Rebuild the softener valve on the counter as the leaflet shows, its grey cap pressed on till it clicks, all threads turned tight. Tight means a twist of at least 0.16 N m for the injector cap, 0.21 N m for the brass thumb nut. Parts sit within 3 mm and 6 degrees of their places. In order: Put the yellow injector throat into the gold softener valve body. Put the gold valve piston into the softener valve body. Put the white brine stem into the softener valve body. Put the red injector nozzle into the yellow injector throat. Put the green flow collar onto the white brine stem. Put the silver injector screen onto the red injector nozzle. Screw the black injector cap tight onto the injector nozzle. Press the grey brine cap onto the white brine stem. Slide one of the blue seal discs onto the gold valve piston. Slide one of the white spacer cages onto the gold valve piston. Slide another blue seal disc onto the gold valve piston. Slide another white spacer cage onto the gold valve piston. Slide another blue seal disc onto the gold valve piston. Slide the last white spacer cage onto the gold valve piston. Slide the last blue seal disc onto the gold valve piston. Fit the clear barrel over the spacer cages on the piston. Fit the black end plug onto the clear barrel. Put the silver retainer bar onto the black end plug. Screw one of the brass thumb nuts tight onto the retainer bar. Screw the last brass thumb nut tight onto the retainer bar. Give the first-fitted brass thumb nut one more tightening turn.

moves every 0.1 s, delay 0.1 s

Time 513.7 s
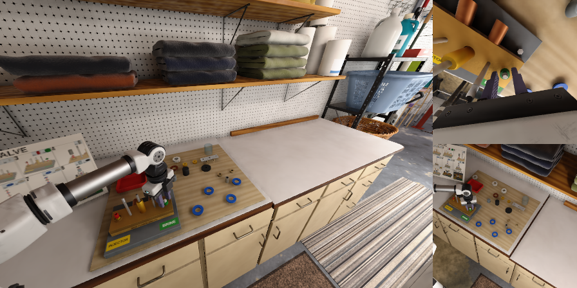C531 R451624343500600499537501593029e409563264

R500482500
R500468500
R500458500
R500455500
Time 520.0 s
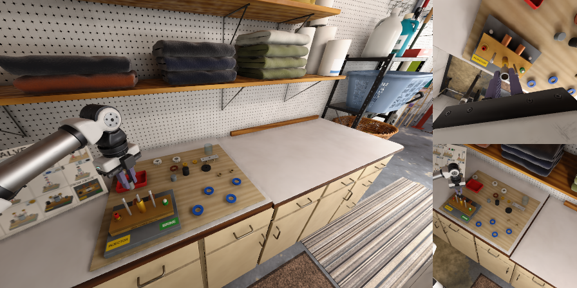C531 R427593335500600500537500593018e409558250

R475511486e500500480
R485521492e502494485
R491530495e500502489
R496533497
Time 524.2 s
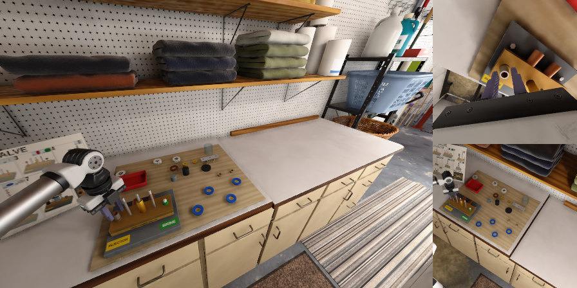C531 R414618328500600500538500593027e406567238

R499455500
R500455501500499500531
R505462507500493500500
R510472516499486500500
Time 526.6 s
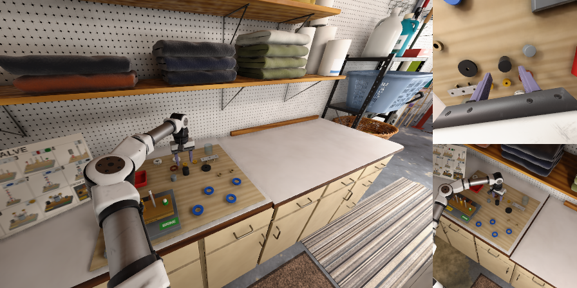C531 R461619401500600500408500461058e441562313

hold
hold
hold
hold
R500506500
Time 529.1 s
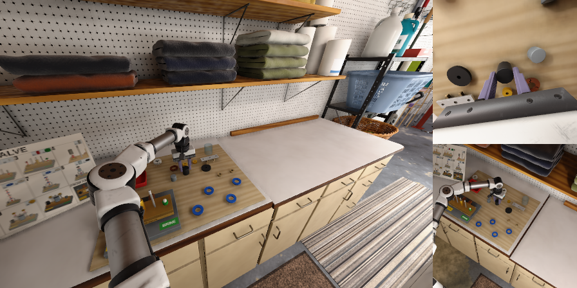C531 R461629400500600500408500460035e439566313

R489468482500483500500
R480470469500471500500
R473475458500461500500e470479460
R470478453499456499500e466489455
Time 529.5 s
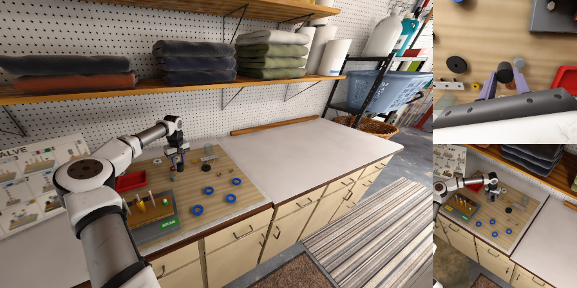C531 R455618391500600500426500433035e434558305

R469479452499454499500e468495454
R469479453499454499500e471499454
R470477452499454500500e477494452
R469474452499454500500e481494452
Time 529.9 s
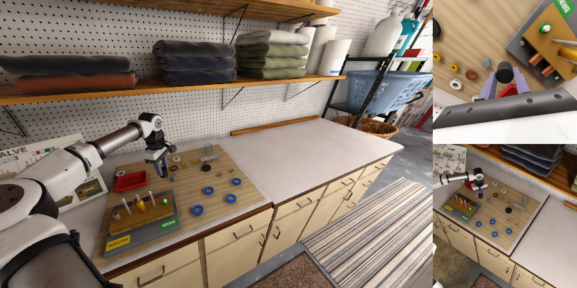C531 R440607368500600500493500400035e418554280

R469472453499455500500e485492452
R469471453499455499500e491486451
R470472453499455500500e492492451
R470477452499454500500e495494452
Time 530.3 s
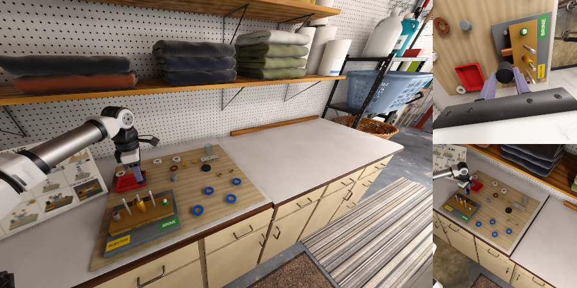C531 R428597350500600500550500413035e414550264

R469483453499455500500e500489452
R473495459500461499500
R479507468500469500500
R488521481499481500500
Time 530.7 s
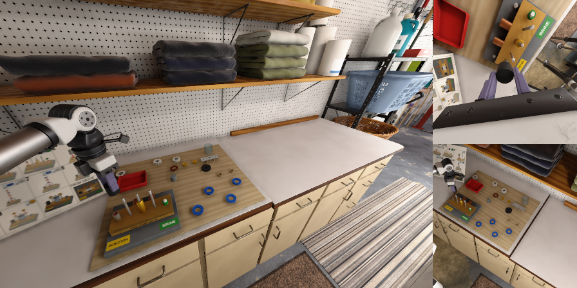C531 R416592331500600500591500458035e413547244

R495529492499492500500
R498532498
R499529499
R500524499
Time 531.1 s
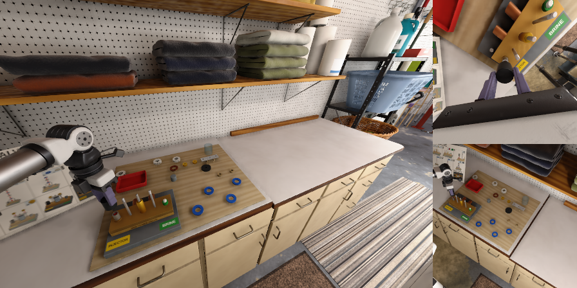C531 R414604328500600499595500470035e412549238

R500518500
R500510500500499500500
hold
hold
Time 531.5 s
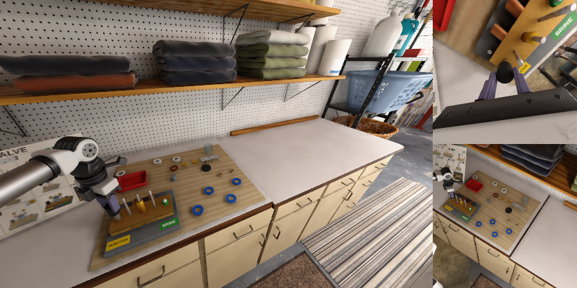C531 R414610328500600499596500471035e411552237

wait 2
R501501500
R501503500
R501505500
R500505500
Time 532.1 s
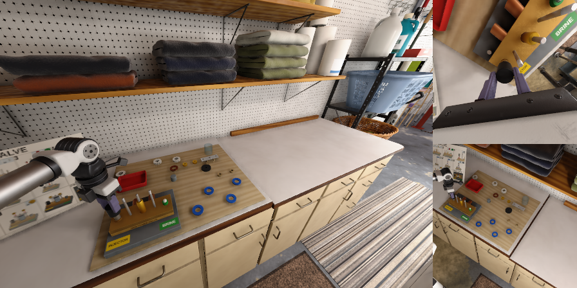C531 R414612328500600499596500470035e410553237

R500505500
R500505500
R500505500
R500506500
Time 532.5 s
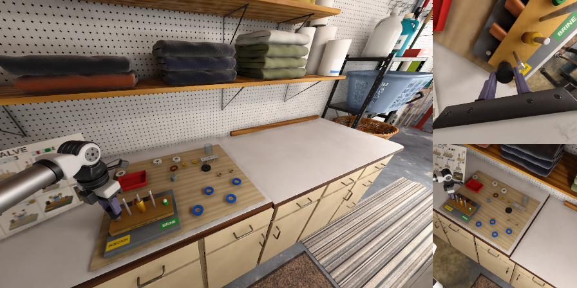C531 R414614328500600499596500470035e410554237

R500506500
R500506500
R500505500
R500505500
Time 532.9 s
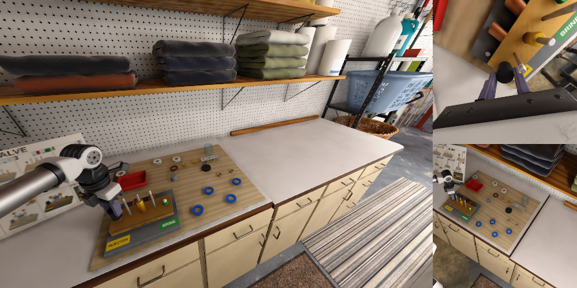C531 R414616327500600499596500471035e410555237

R499505500
R499505500e498506499
R500504500
R500502500
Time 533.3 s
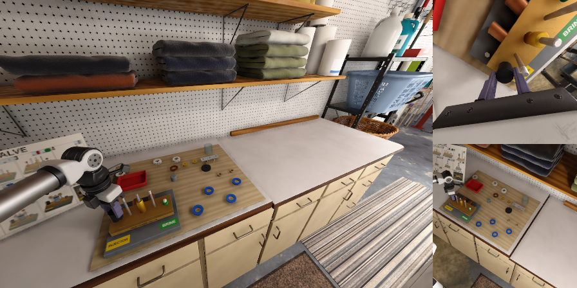C531 R414618327500600499596500470036e409556238

hold
hold
R500502501500522500500
R500502501500544500500
R500502501500553500500
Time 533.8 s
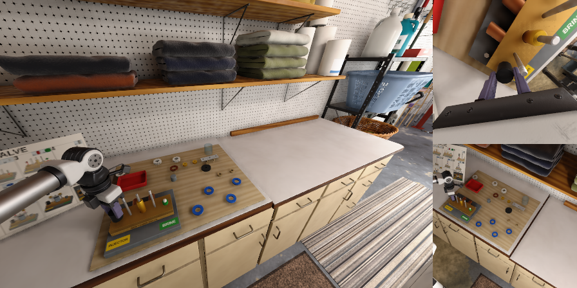C531 R414618328500600499591499459035e409557238

R500502501500554500500
R500502501500554500500e495518500
R500502501500554499500
R501502501500555499500
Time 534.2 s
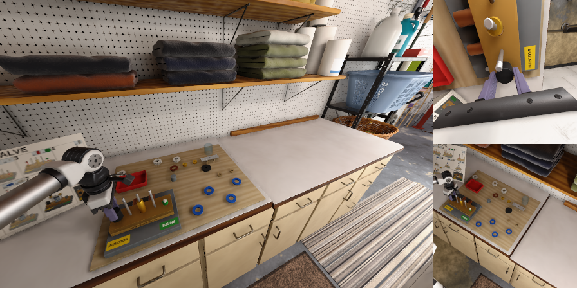C531 R414618328500600499535499406035e407563238

R501502500500555500500
R501502500500554500500
R500502500500554499500
R501502500500554499500
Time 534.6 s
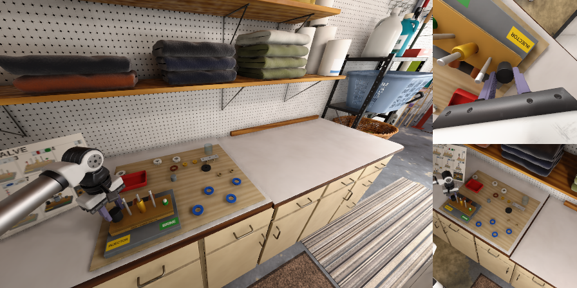C531 R414618328500600499448499414035e406569238

R501502500500554500500e498513503
R501502500500554500500
R500502500500554500500
R500502500500555500500
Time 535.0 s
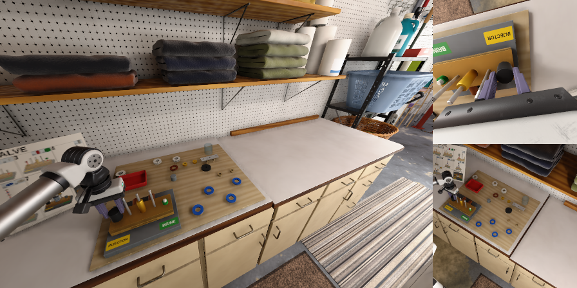C531 R414618328500600499403500477035e405574239

R500502500500555500500e500500501
R500502500500554500500e501493500
R500502500500554500500
R500502500500554500500
